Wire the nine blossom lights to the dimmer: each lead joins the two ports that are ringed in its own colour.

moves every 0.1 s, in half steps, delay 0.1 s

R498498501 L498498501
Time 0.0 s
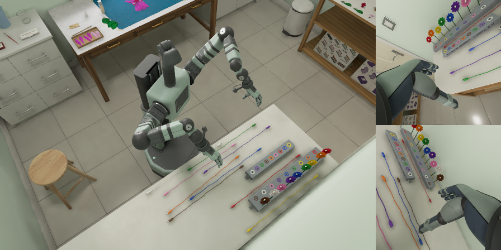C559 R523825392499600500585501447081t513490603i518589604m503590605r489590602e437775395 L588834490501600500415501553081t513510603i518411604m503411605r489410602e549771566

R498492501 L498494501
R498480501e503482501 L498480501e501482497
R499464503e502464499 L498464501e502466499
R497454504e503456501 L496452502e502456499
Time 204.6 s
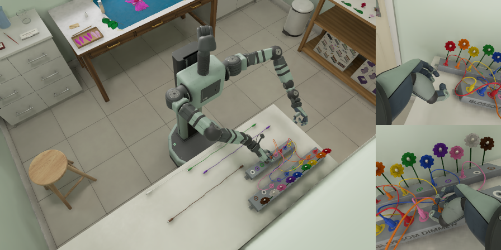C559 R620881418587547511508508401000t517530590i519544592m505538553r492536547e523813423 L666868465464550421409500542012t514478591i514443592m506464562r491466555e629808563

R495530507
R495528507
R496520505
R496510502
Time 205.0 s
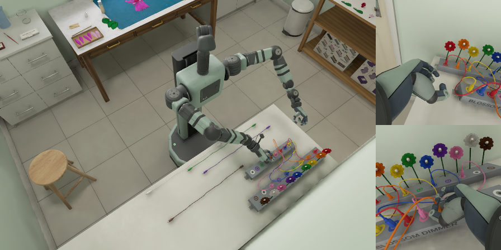C559 R620881418588547511508508401000t517531589i519544591m505538553r492536547e524813423 L666868465464550421409500542012t514478591i514443592m506464562r491466555e629808563

R498504501
R499500498
hold
R498500501
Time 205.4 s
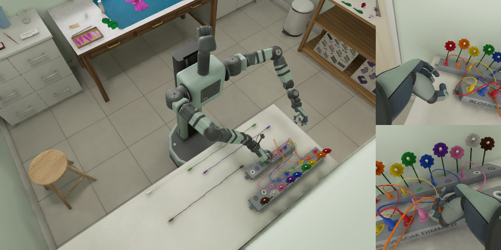C559 R620881418587548512509509401000t517531590i519544592m505538553r492536547e523812423 L667869465464550421409500542012t514478591i514443592m506464562r491466555e629808563

hold
hold
R498500501t499505498m500500501 L489498497503502496500
R498498501t499500499i498500498m500499504r500499503 L481498490507504492500
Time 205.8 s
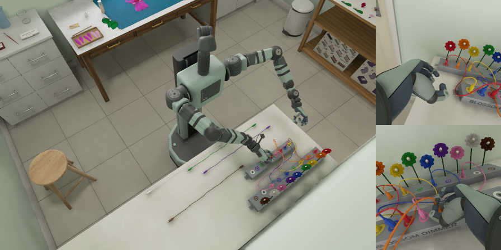C559 R620881418587548512509509401000t516531590i519544592m505538553r492536547e523812423 L667869465464550421409500542012t514478591i514443592m506464562r491466555e629808563

R494494501t499493502i496510500m500499507r500500506 L474498484511506487500
R488490499t499492501i496513500m500501506r500500506 L467496479514508484500
R478480498t499492501i497511500m500500505r500499505 L461496477515508481500
R467470497t499496500m500500503 L458496476517510480500
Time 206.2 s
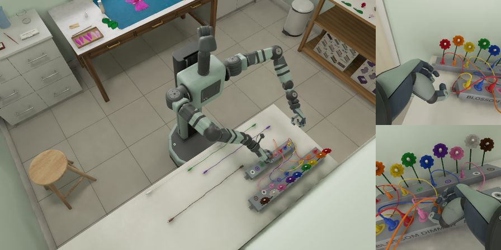C559 R619880418587549512509509401007t515525591i516552592m505537559r492535552e522811422 L662869462465559427411505546012t514478591i514443592m506464562r491466555e629807563

R459452503i499501500m500499502r500499502 L458498476519510481500
R454434508 L458498476518508479500
R452430511497500504500 L458498475517508480500
R452434511497498506500 L458498475517510480500
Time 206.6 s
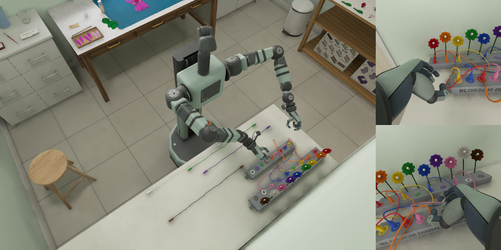C559 R611870418587548512509508401013t514522591i514557592m505536562r492534555e516803416 L653869457471573438416511553012t514478591i514443592m506464562r491466555e630804560

R443454494494496514500 L460498476517510480500
R432480472491494522500 L460498476517508480500
R422498457490492528500 L459500474518508482500
R417508448489492531500 L457498473518510482500e508482451
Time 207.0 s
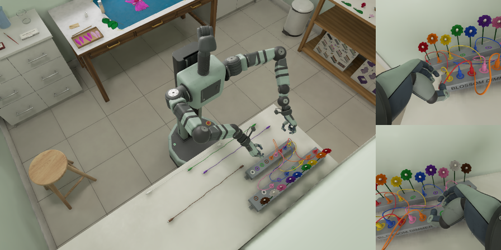C559 R598861416581558512511505401013t514522591i514557592m505536562r492534555e506793411 L645870452479584450422516560012t514478591i514443592m506464562r491466555e631800553

R416510447487492532500 L458498475518510479500
R414512448487492532500 L458500476518508479500
R414512448488492533500e443478489 L459498474517508480500
R416512447488492533500 L458498475517510480500
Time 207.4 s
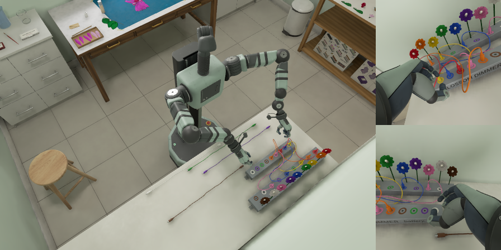C559 R579864405564576510517498401013t514522591i514557592m505536562r492534555e493785408 L636870446490593464429519568012t514478591i514443592m506464562r491466555e633795542

R416512447487492532500 L458500475517510480500
R416512447487490532500 L459500474517508480500
R416512447487490532500 L458500475517508480500
R416514447487492532500 L458498475518508479500
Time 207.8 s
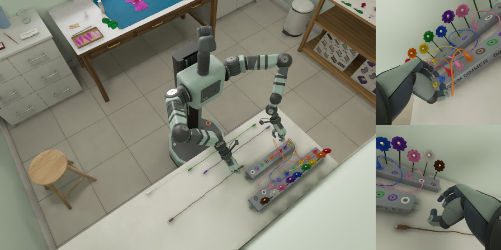C559 R560867392542590505525494403013t514522591i514557592m505536562r492534555e481781406 L628871441502597476437520575012t514478591i514443592m506464562r491466555e631789526

R417514448488492533500 L458500476519508481500
R419512448488492533500e469496500 L458500476518510482500
R419512448487492532500 L458502476517510480500
R417514448485492532500 L460502476517508480500
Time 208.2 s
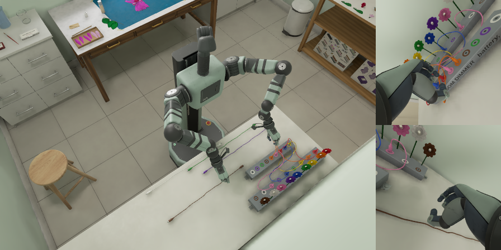C559 R541871380519598498533492406013t514522591i514557592m505536562r492534555e472778407 L619871435516598489446518582012t514478591i514443592m506464562r491466555e624783507

R417514448485492532500 L458502476517508480500
R417514448487492532500 L458502476518508479500e446504427
R418514450487492532500 L460502476518508479500
R420514449487492532500 L461502477517510480500
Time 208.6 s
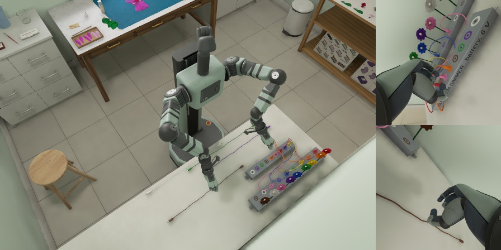C559 R522874368495599488541491409013t514522591i514557592m505536562r492534555e466778407 L611871430531595500454515587012t514478591i514443592m506464562r491466555e612782490

R420514449485492532500e487510498 L461502477518510482500
R418514450486492534500e489514497 L461502477518508482500
R416516451488492533500 L459502478517508480500e424506449
R418514450487492532500 L459502478517510480500e415498454
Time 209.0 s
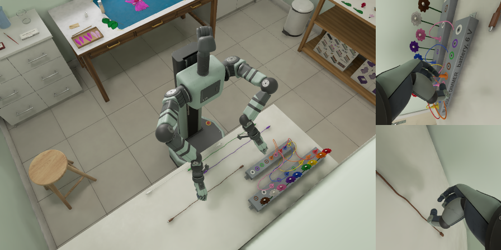C559 R503878355472593477549494413013t514522591i514557592m505536562r492534555e463780407 L602872424545589510462509592012t514478591i514443592m506464562r491466555e599783477

R420514449487492532500 L462500479517508480500
R424514454486492530500 L468500481514508484500
R440512463488492524500 L475502486511506487500
R458506475491494518500 L482502491508504489500
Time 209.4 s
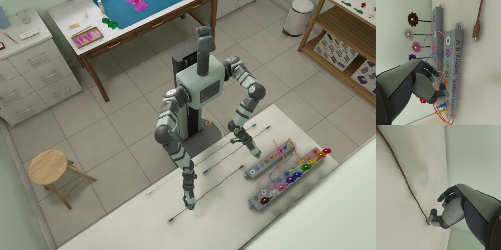C559 R484881344453582467556498417013t514522591i514557592m505536562r492534555e462782406 L594872419558580517469502595012t514478591i514443592m506464562r491466555e582784469

R477502490497498511500
R493498499 L498500501
hold
hold
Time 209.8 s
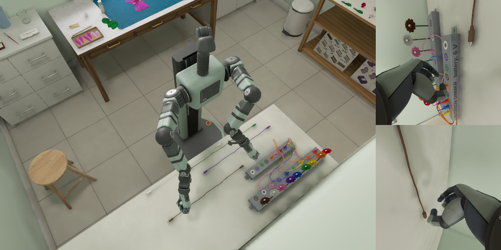C559 R478882340447576463558500418013t514522591i514557592m505536562r492534555e463784405 L592872418562576519470500595012t514478591i514443592m506464562r491466555e577786467

L499498503
hold
R502498504
hold
hold
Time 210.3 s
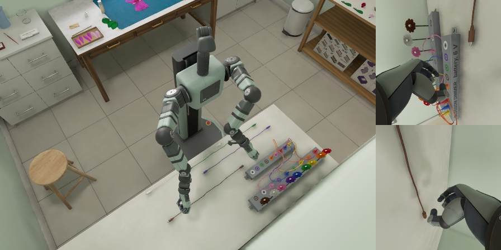C559 R478882340447576463558500418013t514522591i514557592m505536562r492534555e463784405 L592872418562576519470500595012t514478591i514443592m506464562r491466555e577786467

R502498504
hold
hold
B500496500
B500486501
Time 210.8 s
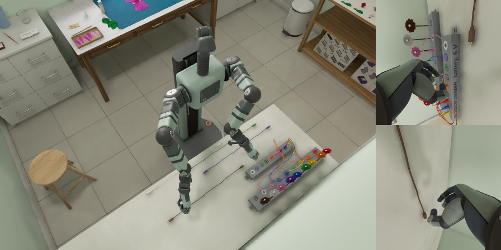C559 R479882340447576463558500418013t514522591i514557592m505536562r492534555e463784405 L592872418562576519470500595012t514478591i514443592m506464562r491466555e577786467

B500472502
B500461502
B500456502
B500457502
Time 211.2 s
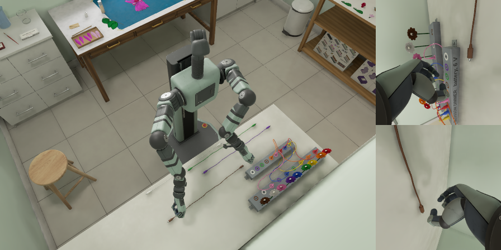C559 R469882332447576462558500419013t514522591i514557592m505536562r492534555e455784399 L582872411562576519470500595012t514478591i514443592m506464562r491466555e569786461

B500464502
B500476502
B500490501
hold
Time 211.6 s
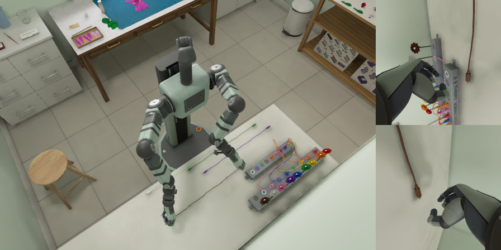C559 R458883323448576462559500419013t514522591i514557592m505536562r492534555e442784390 L570872403562576520469500595012t514478591i514443592m506464562r491466555e556786452

hold
hold
hold
hold
